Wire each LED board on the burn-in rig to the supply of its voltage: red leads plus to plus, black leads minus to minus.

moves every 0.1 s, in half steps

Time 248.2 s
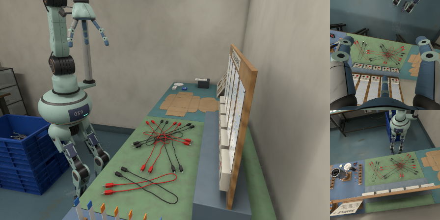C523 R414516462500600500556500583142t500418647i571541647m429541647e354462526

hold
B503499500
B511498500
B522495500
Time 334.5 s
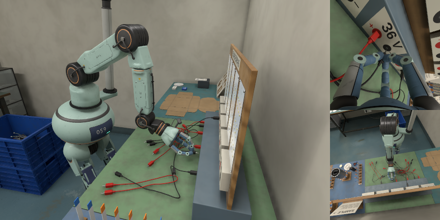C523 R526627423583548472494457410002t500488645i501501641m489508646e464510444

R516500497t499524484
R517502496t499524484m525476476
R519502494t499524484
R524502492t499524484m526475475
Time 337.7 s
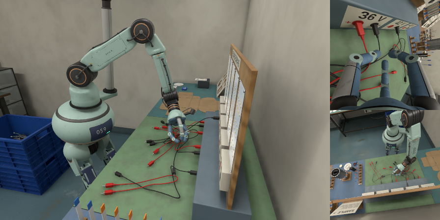C523 R514620434518555419420460455020t500481647i515509646m485509646e471504479

R479506528504538501500
R479506528504538501500i501500500
R479508526504538501500
R479508526504538501500
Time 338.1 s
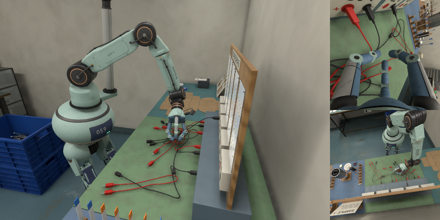C523 R508622441491558419410460482022t500481647i516509646m484509647e473507484

R479508526502538501500
R479508526502538501500
R480508525504538501500
R478508524504538500500
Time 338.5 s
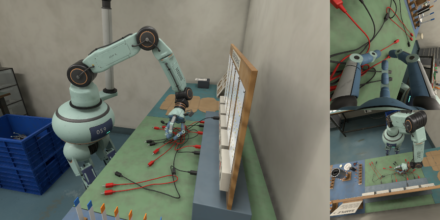C523 R503623447468560426409460507022t500481647i516509646m484509647e476512485

R478506524503536499500
R478508524503536499500
R479508522503538499500
R480508520503538499500
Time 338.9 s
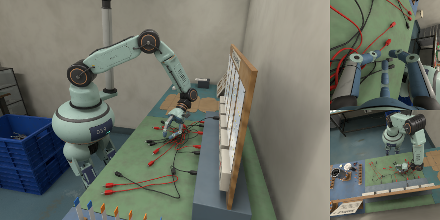C523 R497625453450561439414461531022t500481647i516509646m484509647e477516484

R483508517503538499500
R484508513503538499500
R486508508503538499500
R489508507503538499500
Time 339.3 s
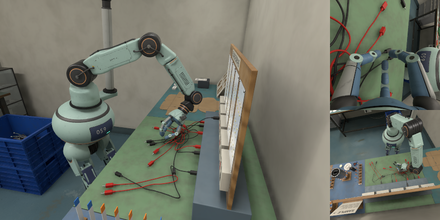C523 R494627456437563454424461551022t500481647i516509646m484509647e479519480

R493508502503538499500
R494506498503534499500
R496504499503522499500
hold
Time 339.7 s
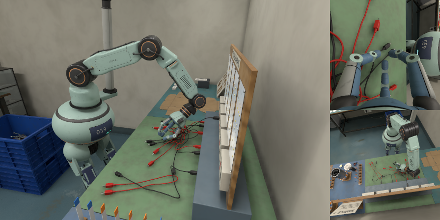C523 R492628456429564471437461567022t500481647i516509646m484509647e479522475

R500500500
hold
R494500498
R469506491498496499500
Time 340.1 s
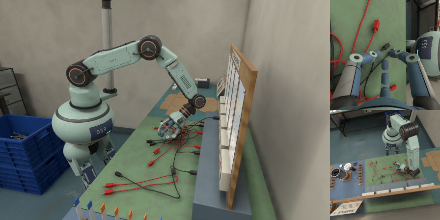C523 R491628456429564471437461567022t500481647i516509646m484509647e479522475

R446512484498494499500
R451520484
R468526488
R479526492
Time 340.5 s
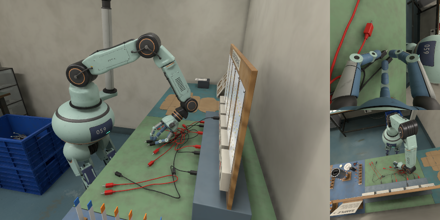C523 R482632453430564469436461566022t500481647i516509646m484509647e478519473

R484520492
R486512492
R491508496t500505500i496498500m504498500
R496506499
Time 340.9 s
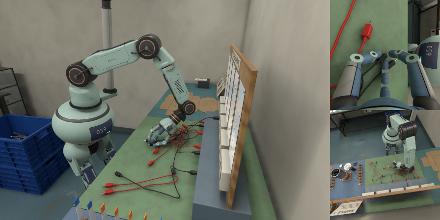C523 R479635452430564469436461566018t500483647i515508647m486509647e478520472

R498506499t500505500i496498500m504497500
R498506499t500501500i496498500m500499500
R498506499t500499500i496498500
Rt500504498i496498498m505495497
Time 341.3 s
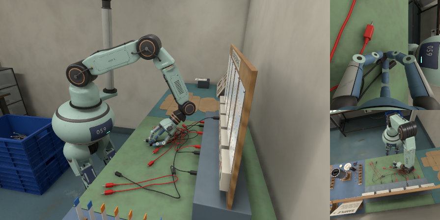C523 R479636451430564469436461566012t500486646i511506647m488509647e478521472

R497506501t500508497i492495495m510492495
Rt500512495i489493492m514490492
hold
R499496502
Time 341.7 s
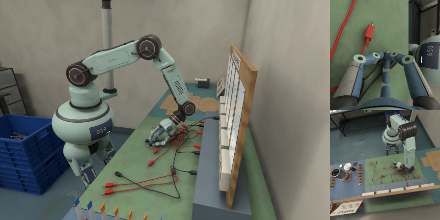C523 R479636451430564469436461566006t500488646i506504643m490510646e478521472

R501488503m512489492
R506478502t500508496i495497497m510490493
R507472503t500507497i498499499m508491495
R506482502
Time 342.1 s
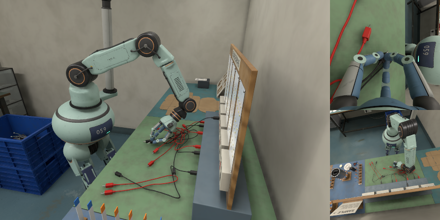C523 R480632452430564469436461566005t500488646i505503642m490510646e477518472

hold
hold
hold
hold
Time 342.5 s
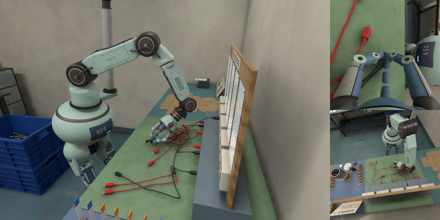C523 R480631452430564469436461566006t500488646i505503643m490510647e477518472

R501492503499484502500
R502486505499470504500t500511494i493496496m513488491
R502482511497464503500t500514492i490494493m517486488
R506478513497462503500i489494493
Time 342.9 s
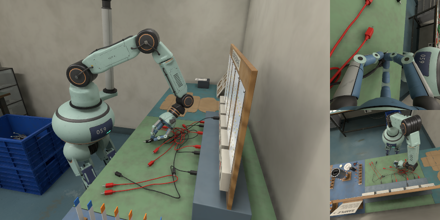C523 R481628453437562454424461551005t500488646i505502642m490510646e477515477

R511474517497464503500
R513474522497464503500m517486488
R518474526497464501500
R522476526497464501500
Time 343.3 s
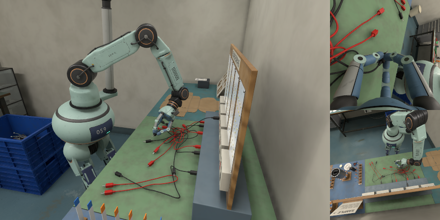C523 R484623457449560439414460532004t500488646i504502642m490509646e474509486

R527476525495464502500
R529480524495464502500
R531482520497464501500
R532484516497464501500
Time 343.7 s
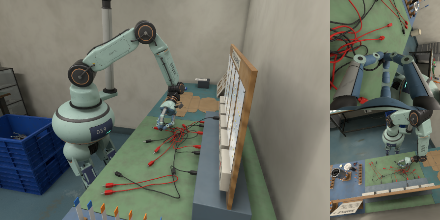C523 R491618461467558425409460509004t500488646i504502642m490509646e472506494

R536486513496464500500
R537488510496464500500
R538490501496464500500
R537492497496464500500
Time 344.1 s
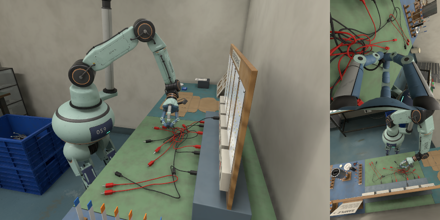C523 R501615463491555417411459482004t500488646i504502642m490509646e470504498

R538496491496464500500t500514492i489494492m518485486
R539498487496462499500
R536500484496462499500
R535500481494464498500t500517491i486493490m521484485
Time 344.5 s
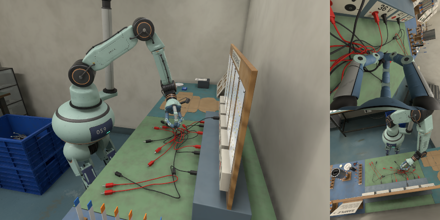C523 R510615460515552416419458460004t500488646i505502642m491509646e469502497

R534504477494464498500t500519489i483491487m523482482
R531508475496464499500t500520488i482490486m524482480
R530508473496462499500
R529510475497462497500t500519489i483491487m523482481
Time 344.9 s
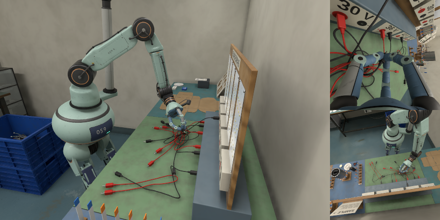C523 R517616455535550421430457442003t500489646i504502642m491510646e470502493

R529514475497464497500
R529516475497464497500
R526518478497464497500
R523518483497462497500
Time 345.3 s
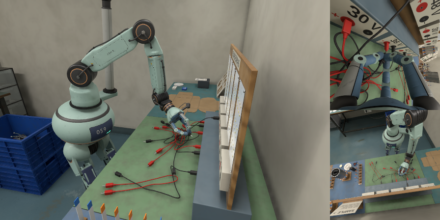C523 R525620450559547434450457425003t500489646i504502642m491510646e472505485

R521520491497462497500
R518522498497462497500
R513520505498464495500
R511518511498464495500
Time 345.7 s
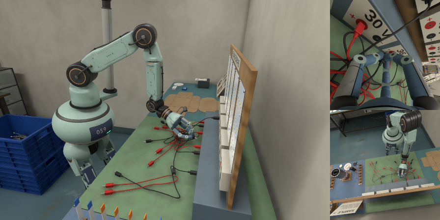C523 R529624451576544452471456415003t500489646i504502642m491510646e474509477

R510516512498464495500
R508512512498462495500
R507510509498462495500
R505506504500466496500
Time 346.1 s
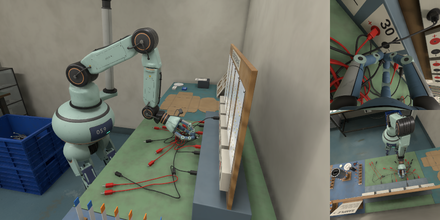C523 R531627454587541473493455411003t500489646i504502642m491510646e475514467

R502504501499478497500
R500502500
Rt500517491i487493490m520484485
Rt500513493i490495494m516486489
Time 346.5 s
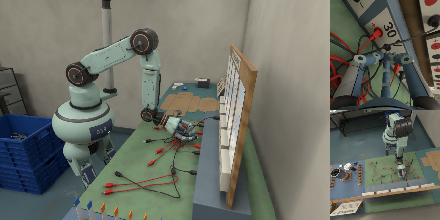C523 R531627455589540479499455411004t500489646i504502642m491510646e474515463

hold
hold
hold
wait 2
Ri491495494m516486489
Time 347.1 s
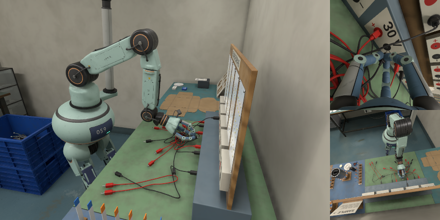C523 R531627454589540479499455411004t500488646i504502643m491510646e474515463

R501502503
R504506506499502497500
R509506505500504496500
R515502501t500512493m515487489
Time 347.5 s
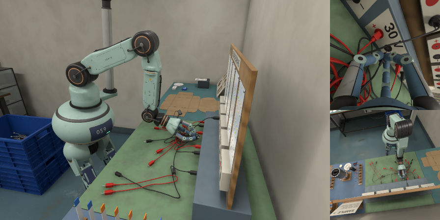C523 R533628455590538478497455411004t500488646i504502643m491510647e475517465

R518500498t500516492i487493491m520484486
R517500496t500517491i486493490m521484485
R517500494
R520502493m521483484
